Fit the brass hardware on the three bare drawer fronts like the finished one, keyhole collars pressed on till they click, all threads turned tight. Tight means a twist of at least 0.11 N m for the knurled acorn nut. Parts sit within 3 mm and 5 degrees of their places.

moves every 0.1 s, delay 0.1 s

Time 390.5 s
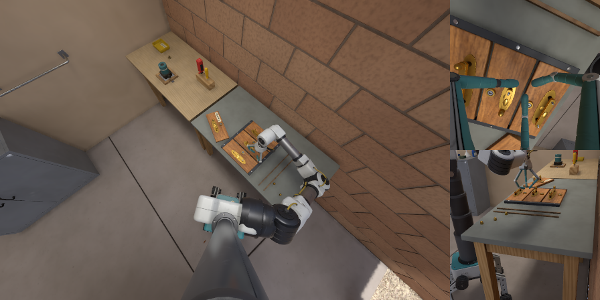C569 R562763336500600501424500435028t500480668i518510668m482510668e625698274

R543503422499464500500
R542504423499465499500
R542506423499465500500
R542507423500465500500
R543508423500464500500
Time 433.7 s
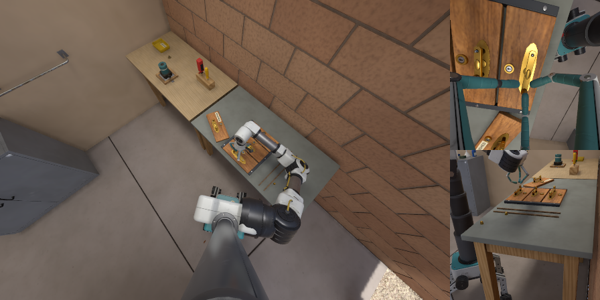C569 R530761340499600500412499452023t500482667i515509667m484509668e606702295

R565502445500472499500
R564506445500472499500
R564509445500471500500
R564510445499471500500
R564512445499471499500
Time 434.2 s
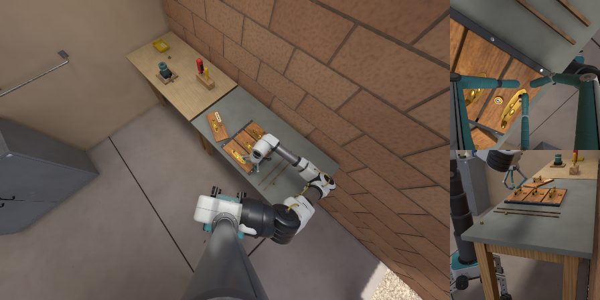C569 R554763320500600500436500423023t500482667i515509667m484509668e629694272

R564514446500472499500
R563516446500472499500
R562517447500472499500
R557517452500474500500
R550517458500477500500
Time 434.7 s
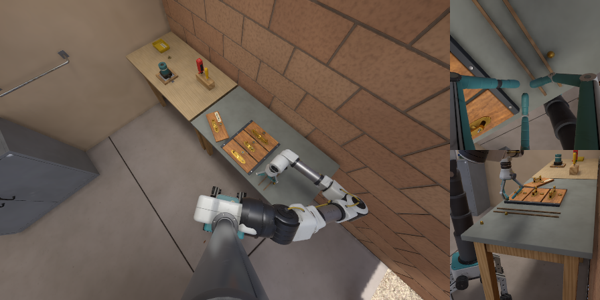C569 R578770301500600501468501405023t500482667i515509667m484509668e643677244

R539516467500481500500
R529514475500486499500
R519511484500490499500
R511508490
R505505495500496500500
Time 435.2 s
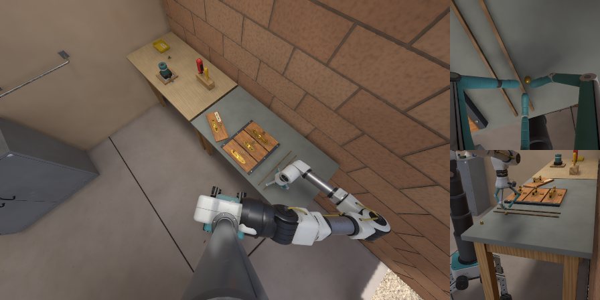C569 R590775292500600501486501401023t500482667i515509667m484509668e645667232

hold
R499501498500499500500
hold
R498499499
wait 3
R499503500
R499508499
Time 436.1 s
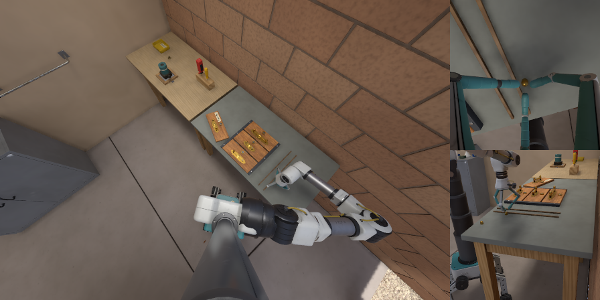C569 R590776291500600500488500401023t500482667i515509667m484509668e645667232

R499512499499501500500
R499514499
R499513499
R498511499
R498508499
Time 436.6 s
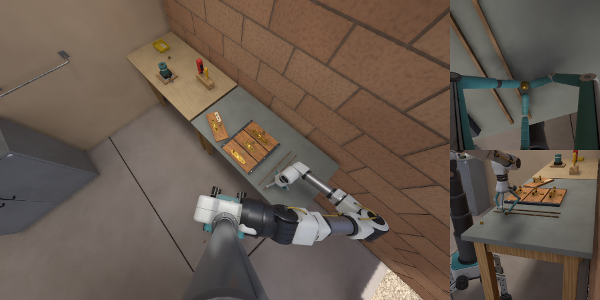C569 R591781291500600499487500401023t500482667i515509667m484509668e645670233

R499505499
hold
R499501499
hold
Rt500500501
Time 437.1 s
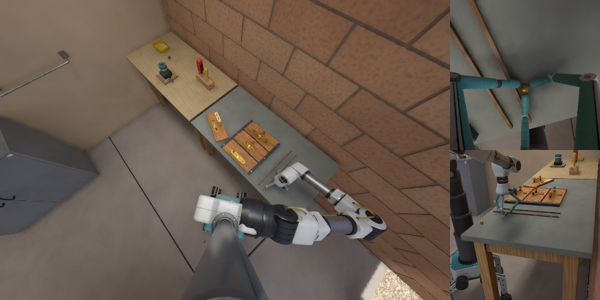C569 R591783291500600500487500401022t500483667i515509667m484509668e645671233

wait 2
Rt500504501i496498501m504497500
hold
Rt500505500i496498500m504497500
Rt500501500i495497500m501500500
hold
Rt500503498i498499498m503498498
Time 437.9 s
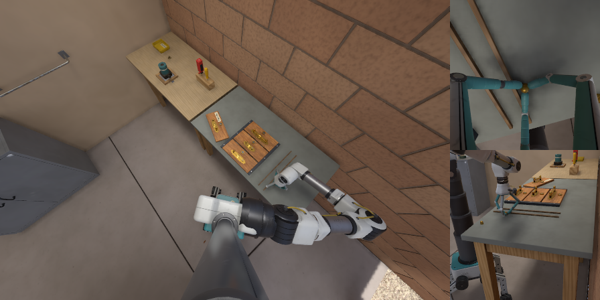C569 R590783291500600500487500401013t500487668i510506668m487507668e645671233

Rt500506496i496498496m507496496
hold
Rt500504498
hold
hold
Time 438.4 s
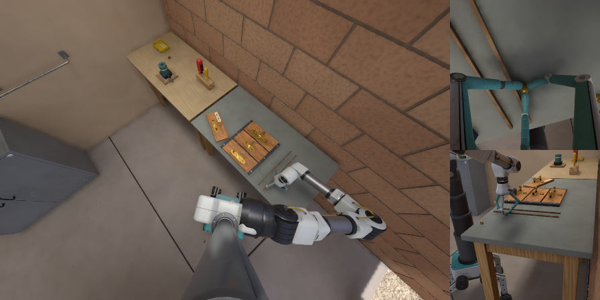C569 R590783291500600500487500401012t500488667i510506667m488507667e645671233

R498494501500493500500
R497488503500485500500
R493482509500473500500
R489478517500462500500
R483476527500448500500
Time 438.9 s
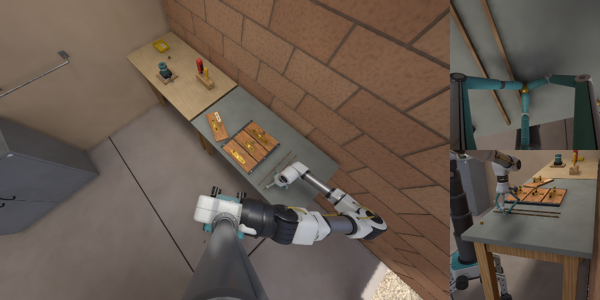C569 R590780292500600500504500400012t500488667i510506667m488507667e645671235

R478476537500437500500e497511531
R474477544500430500500
R472480547500426500500t500505498i494497497m506495496
R471483548500425500500m507494496
R470485549500424500500i493497496
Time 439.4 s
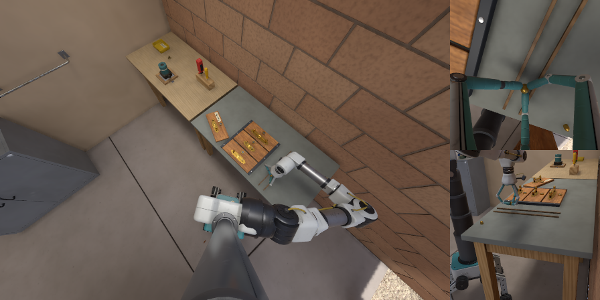C569 R583773305500600500570499428011t500488667i510506667m488507667e643676246

R470487549500424500500
R470489550500424500500m508494495
R470490550500424500500
R470491550500424500500
R470492550500424501500
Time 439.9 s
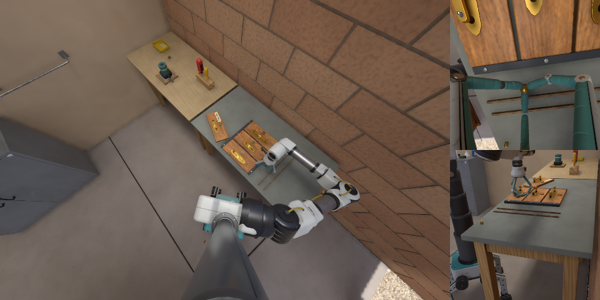C569 R571768325501600499596500529011t500488667i509506667m488506667e635682270

R470494551501424501500e476497550
R470495550501424501500
R470496550501425500500
R473498546501430500500
R476499540501438500500
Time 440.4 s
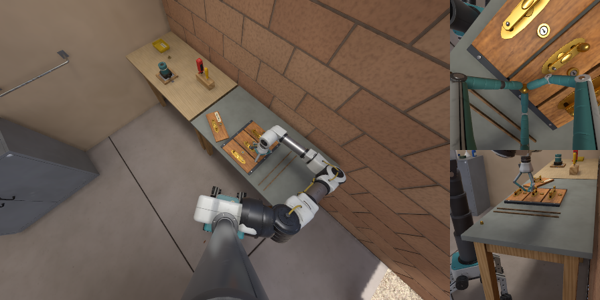C569 R560766344500600500529500596011t500488667i509506667m488506667e625681288

R481501532500450500500
R485502524501462500500
R490503515501474500500
R493503508501483500500
R497502504
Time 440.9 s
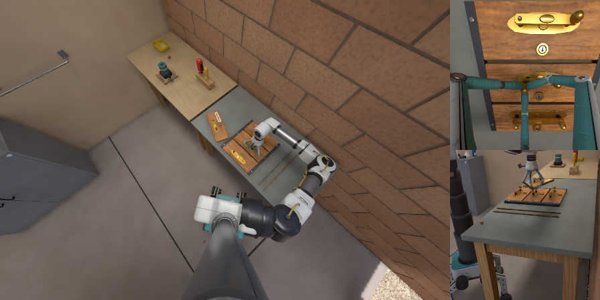C569 R554767355500600500471500596011t500488667i509506667m488506667e619680296

hold
R499500500500498500500
hold
R498499499
hold
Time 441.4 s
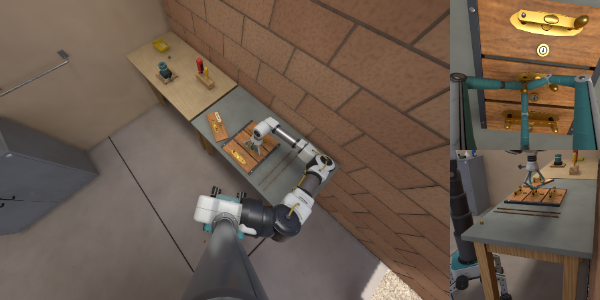C569 R553768356500600500466500594011t500488667i509506667m488506667e618681297

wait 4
R498500499
R498502498t500506497i495497497
R498504498
R499506499
R499506499500500499500
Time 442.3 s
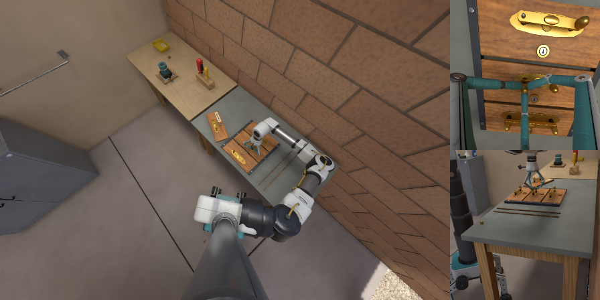C569 R553769356500600500466500594011t500488667i509506667m488506667e618681297

R499507499
R499506499
hold
hold
hold
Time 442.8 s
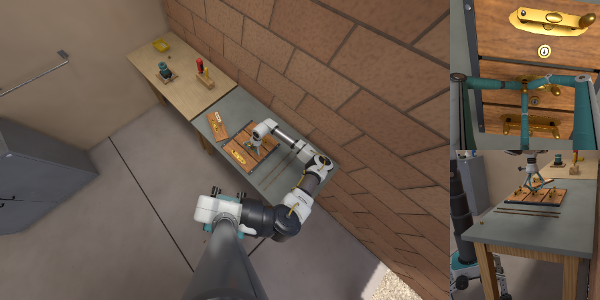C569 R553771356501600500466500594011t500488667i509506666m488506667e617682297

R499500500500524500500t500509495i490496495m512493493
R499500500500548500500t500510494i488495494m514492492
R500500500500569500500
R500500501500578500500i488494494
R500500500500582500500
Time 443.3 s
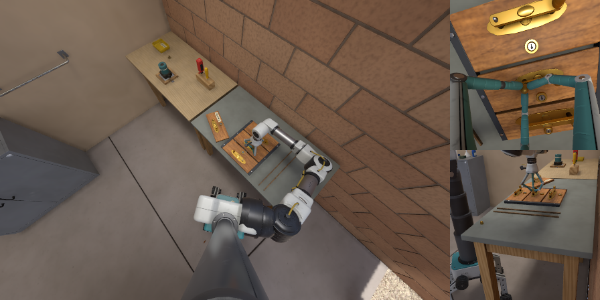C569 R553771356500600500521500598011t500489666i509506666m488506666e617684296

R500500500500583500500
R501500500500583500500
R501500499500583500500
R501500499500583499500
R500500498500583499500
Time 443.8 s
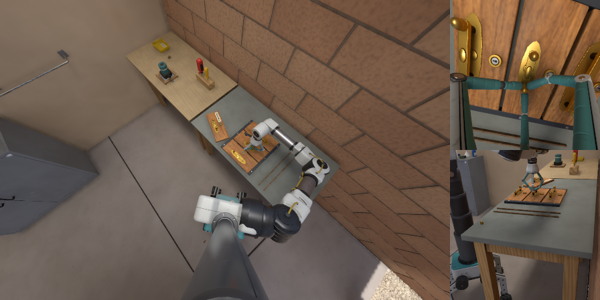C569 R554771356500600500593500538011t500489666i509506666m488506666e617688295

R500500498500583500500
R500501498500583500500e496519490
R500500498501583500500
R499501498500583499500
R499500497500583499500
